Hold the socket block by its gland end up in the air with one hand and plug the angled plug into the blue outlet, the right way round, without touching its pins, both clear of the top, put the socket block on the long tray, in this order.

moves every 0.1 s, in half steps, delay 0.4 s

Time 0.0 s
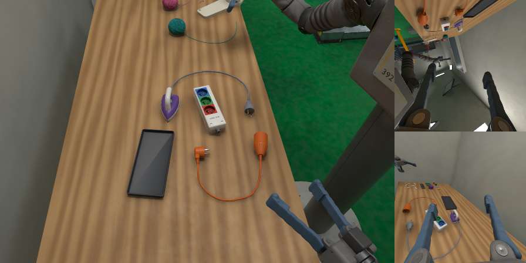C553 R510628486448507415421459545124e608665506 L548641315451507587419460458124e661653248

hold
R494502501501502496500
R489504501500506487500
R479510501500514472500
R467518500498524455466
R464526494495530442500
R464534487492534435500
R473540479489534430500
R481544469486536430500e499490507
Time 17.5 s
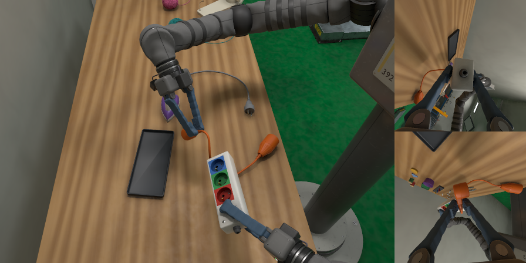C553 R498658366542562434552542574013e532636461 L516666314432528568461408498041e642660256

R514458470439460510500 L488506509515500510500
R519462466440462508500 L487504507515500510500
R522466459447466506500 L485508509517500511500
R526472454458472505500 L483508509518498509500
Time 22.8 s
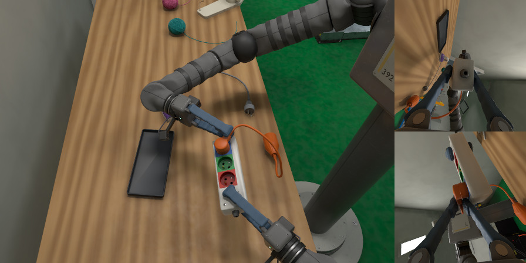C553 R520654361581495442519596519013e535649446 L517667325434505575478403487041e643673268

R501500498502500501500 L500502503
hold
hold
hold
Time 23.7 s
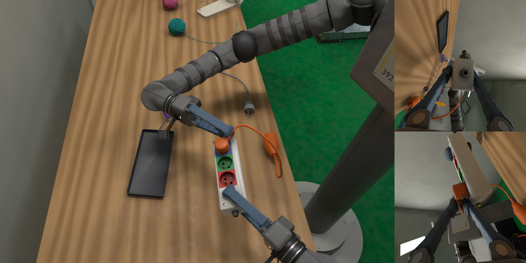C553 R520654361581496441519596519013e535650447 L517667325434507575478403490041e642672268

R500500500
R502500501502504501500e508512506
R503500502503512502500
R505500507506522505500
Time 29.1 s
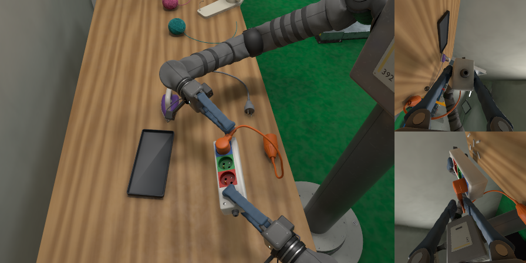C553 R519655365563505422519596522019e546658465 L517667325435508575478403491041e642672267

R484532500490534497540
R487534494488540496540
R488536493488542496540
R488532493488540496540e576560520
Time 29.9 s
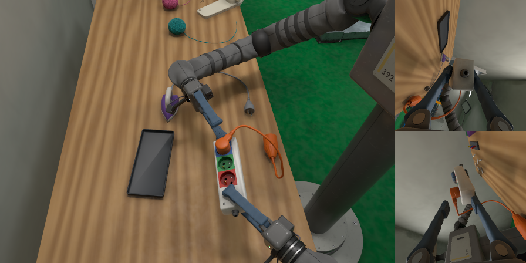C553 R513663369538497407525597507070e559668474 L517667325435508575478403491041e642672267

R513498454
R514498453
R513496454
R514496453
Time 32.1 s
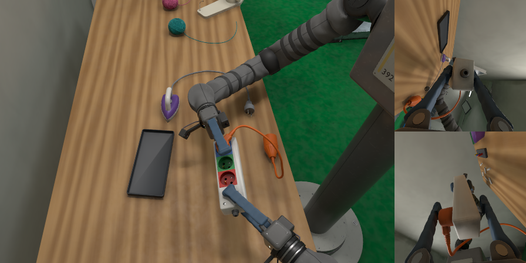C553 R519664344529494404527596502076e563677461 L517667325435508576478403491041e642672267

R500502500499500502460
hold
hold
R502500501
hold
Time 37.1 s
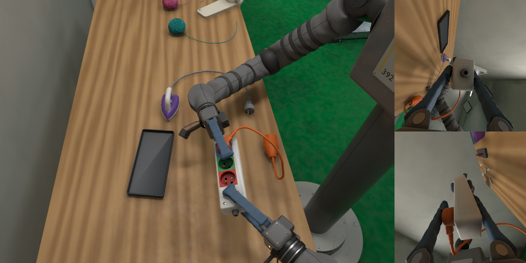C553 R519664344528494404527596501064e563677461 L517667325435508576478403492041e642672267

R502514504506498502460
R502514504508498503500 L498490499513496500500
L497488498
hold
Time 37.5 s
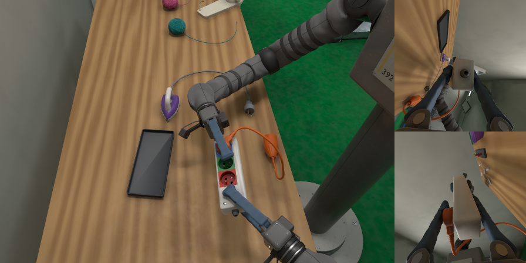C553 R519665344529496405526597504059e562676462 L517668326435506576479403489042e643673268

R503510502500502500500
R502508501494502498500
R502504501492502497500 L498488499506498499500
R500502500492502497500 L498490499503498500500
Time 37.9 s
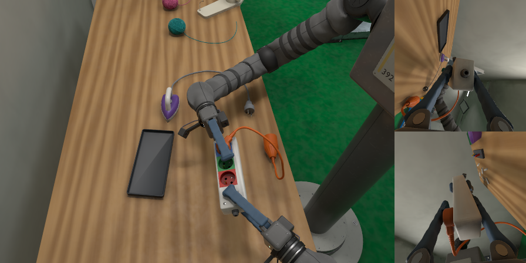C553 R519665345530498405525597506059e562675462 L517668326434505575479403488042e643674269

R500498500 L500494500502500501500
L500496500499500502500
L500498500
hold
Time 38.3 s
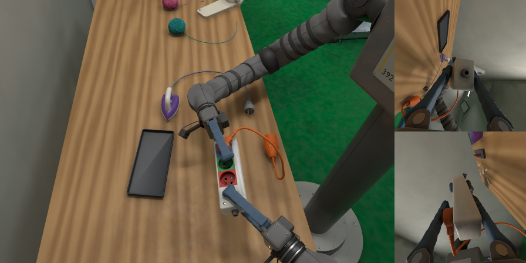C553 R519665344529495405526597503058e563676461 L517667325434507575477403490042e643672267

L500500500502500501500
hold
hold
hold
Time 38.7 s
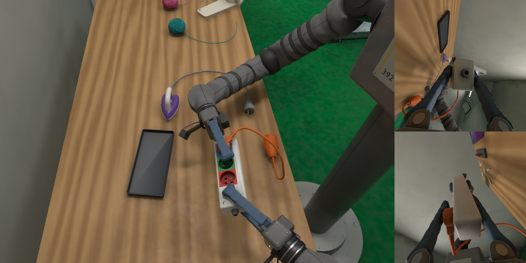C553 R519665344529494404526597502058e563677461 L517667325435508575477403491042e642671267

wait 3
R500502500503500500500 L500498500506498502500
R502506501506498502500 L500496500509496502500
R503510500510498503500 L499494502512496501500
R504516501513498503500 L497492500514496501500
R504518501515498504500
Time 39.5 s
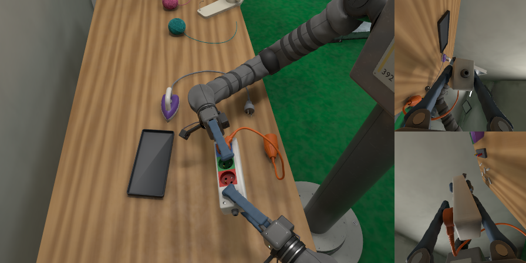C553 R519665344529494404526597502058e563677461 L517667325435508576478403491042e642672267

R504520501515496504500
hold
R504516501507498501500
R504514501503500500500
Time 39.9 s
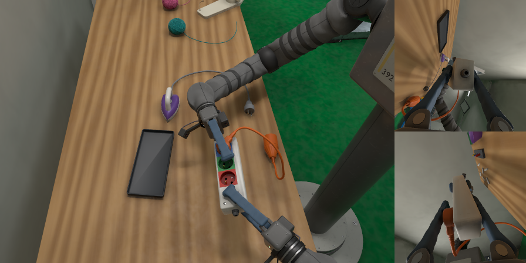C553 R519665344530499405525597506058e561675462 L517668325434505575479403488042e643674269

R504512501500500500500
R504510501498500499500
R503510502497502498500
R502510501494502498500
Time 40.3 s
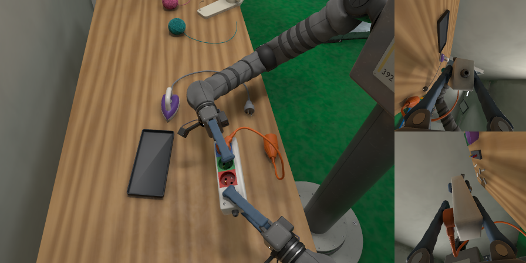C553 R519666344531502405524597509057e560674463 L517668326434505575479403487042e643674269

R502508501494502498460
R502506501492502497460e516516490
R502504501492502497460
R502504501491502495460
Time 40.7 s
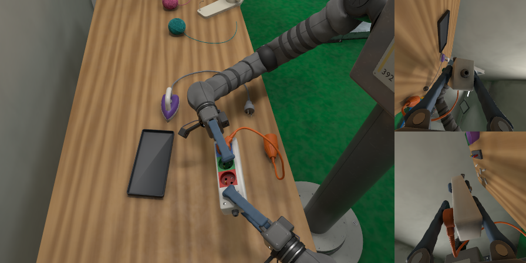C553 R520666344530500405524597508053e561675463 L517668326435506575478403488042e643673268

R502502501490504497500
R502500501 L497490500509498502500
L500492500506498502500
R499498502 L500496500503498502500
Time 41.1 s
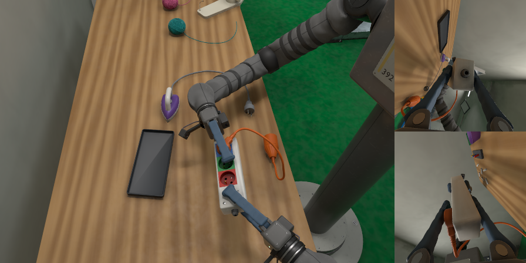C553 R520666344530498405525597505052e563676461 L517668325435507575478403489043e642672268

R499498502 L500498500502498501500
L500500500502500501500
R499498502497502498500
hold
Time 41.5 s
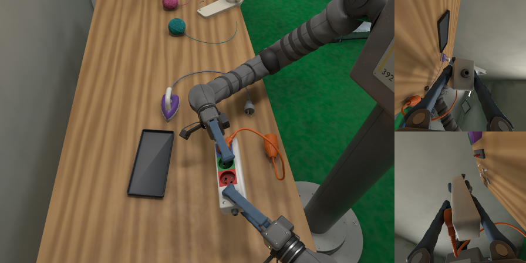C553 R520666344529495404525597503052e564677461 L517667325435508576478403491043e642672267

hold
hold
hold
hold
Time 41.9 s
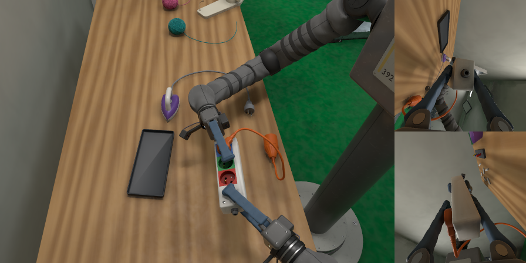C553 R520666344529495404526597503052e564677461 L517667326436508576478403492043e642671267

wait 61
R500498500496502499540
R500498500496502499540
R500498500496502499540
R500498500496502499540
R500502500498500499524
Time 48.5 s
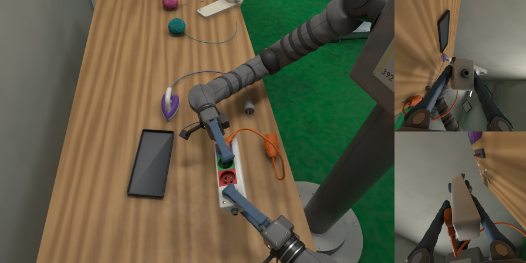C553 R520666344529495404526597503052e563677461 L517667326436508576478403492042e642671267

hold
hold
R498502506499500502500
R495502516500500503500 L500498500
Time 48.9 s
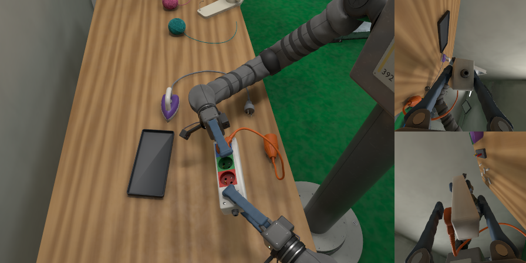C553 R519666345528494404526596502094e564677461 L517667325435508576478403491042e642672267

R485506532503498510500
R470510548504494518500
R458514556505490527500 L494500501500500497500
R450518557505488532500 L489504501499504492500
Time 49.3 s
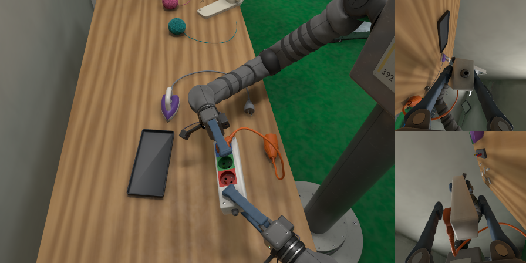C553 R519666345529494404526597501094e564677461 L517667325435508576478403491042e642672267

R446522549506486538500 L473510505496510482500
R445524538506482543500 L458518508492516471500
R451522520507478549500 L443526511489522463500
R460520502512474553500 L434530512488524457500
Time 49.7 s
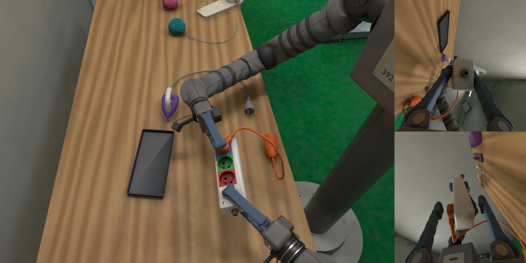C553 R513668354533500406513599504094e558672465 L516667326436509576476403491042e641671267

R471516479517470556500 L436530510488522457500
R479512463520468559500 L441526510488520460500
R487510449523466561500 L454520507489516469500
R496510443524466563500 L465514506490512477500
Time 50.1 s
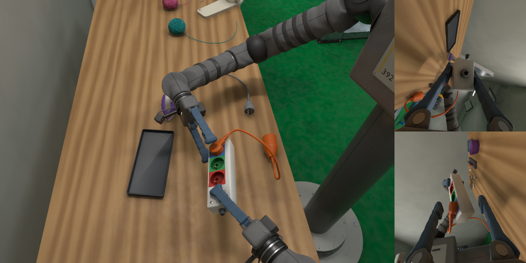C553 R505672358542514411485598508094e547662462 L508672327449524582458409501042e625662265

R502512446524468560500 L479508504494506485500
R508514448521470555500
R509514459516478541500
R511514470510486526460
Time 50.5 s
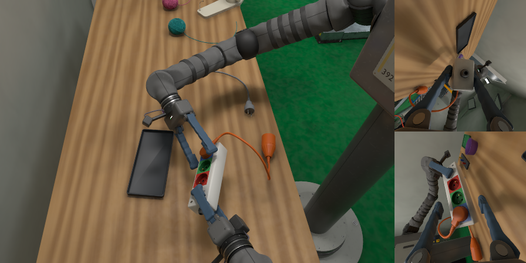C553 R502674351550540423450585512094e536650452 L499676329465539585441420512042e606650270

R507510485506494512460
R503506492502498504460
R501502496502500501460
R501500498500500500460
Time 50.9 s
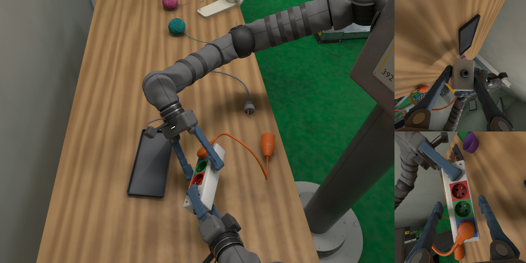C553 R503677343547560435427568511094e532643445 L498676329467541585439422514042e603648271

R500500500500500500490
R500500500500500500490
R500500500500500500490
hold
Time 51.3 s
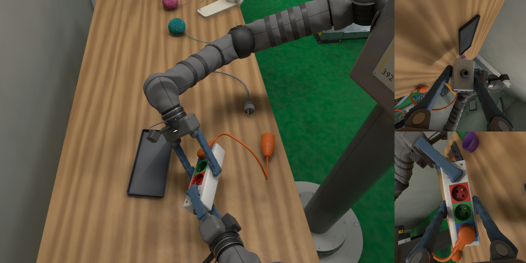C553 R504677342546562436426566511063e532643444 L498676329467541585439422514042e603648271

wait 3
L500498500502500501540
L500500500502500501540
L500500500503500500540
L500500500501500498540
L500500500500500500536
L500500500500500500500
L501500496
L505494484
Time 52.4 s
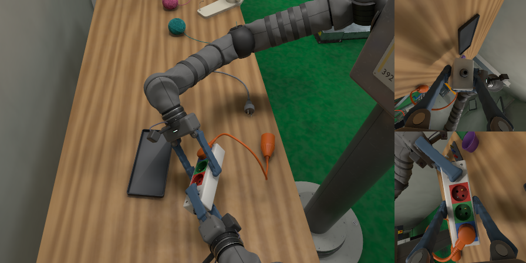C553 R504678342546562436426566511063e532643444 L498676329467541585439422513073e603648271

L513484467
L524470440
R499500502 L531464422
R494502508500500503500 L529468428
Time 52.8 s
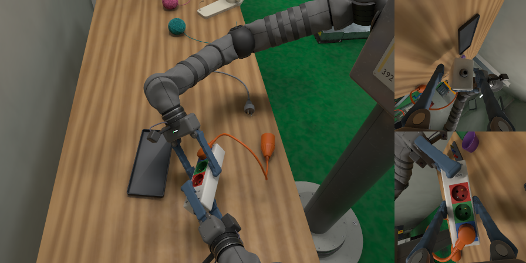C553 R504677342546562436426566511063e532643444 L498676328467541585439422513085e604648270

R482504519502500507500 L521478448
R463510534506498515500 L511488473
R442512551510498523500
R421516568516496535500e488466521
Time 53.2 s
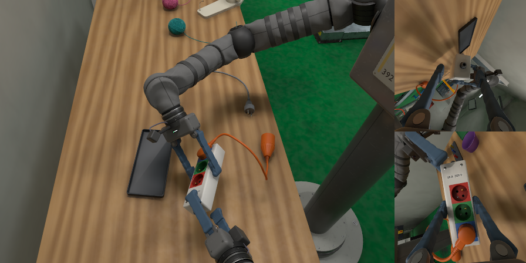C553 R503678342546562436426566511063e532643444 L503671317466541585439422513085e608645264

R405516578518494545500
R397518582519492553500
R391520582519492556500
R393524581521492557500
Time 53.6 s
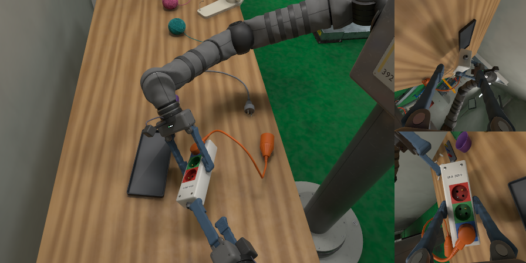C553 R495680350538570440418556513063e530639447 L504669314467541585439422513085e609644262

R392526578521492555500
R401528570517492546500
R415530563513494536500
R438528546508496522500
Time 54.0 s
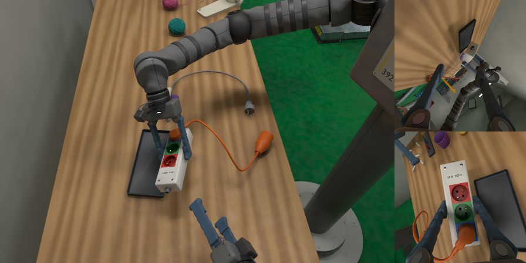C553 R477684364516585450404526513063e529633452 L504669314467541585439422513085e609644262

R460520532
R480510515
hold
hold
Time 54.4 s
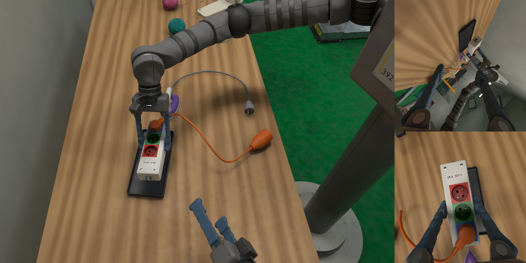C553 R462689375498590457401502510063e529631455 L504669314467541585439422513085e609644262

R500500500
hold
hold
hold
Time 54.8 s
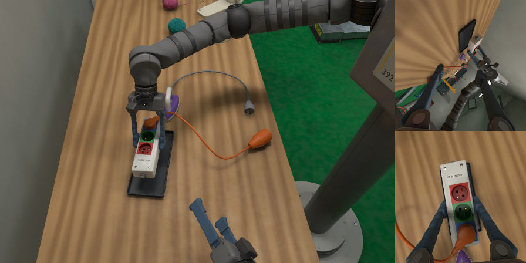C553 R459690377496591458400501510063e528631454 L504669314467541585439422513085e609644262

R501512496
R502528494
R503544492500500503500
R503552492
R502548494
R501540496
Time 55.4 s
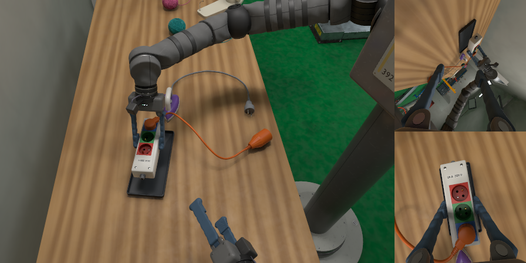C553 R459692376496591458400501510063e529632453 L504669314467541585439422513085e609644262

R500528500
R500518500
hold
hold
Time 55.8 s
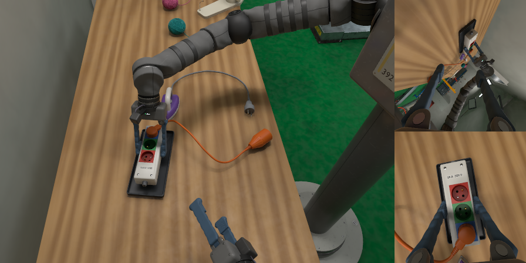C553 R460701375496591458400500510063e530636452 L504669314467541585439422513085e609644262

hold
hold
R500500500500500500514
hold
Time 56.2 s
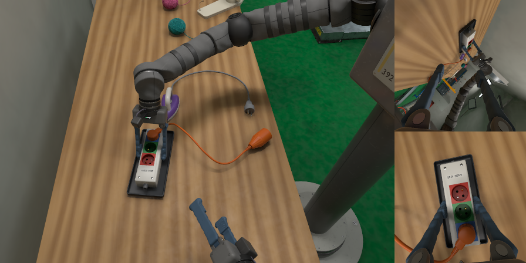C553 R460703375495591458401499510063e530637452 L504669314467541585439422513085e609644262

hold
hold
hold
hold
hold
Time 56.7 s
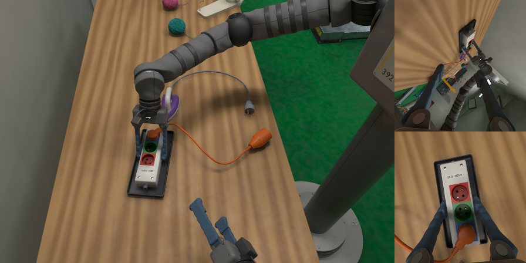C553 R460703375495591458401499510068e530637452 L504669314467541585439422513085e609644262

R500492503
R502480504501500498523
R503458510
R506434515e498478529
R513416526
R522406533
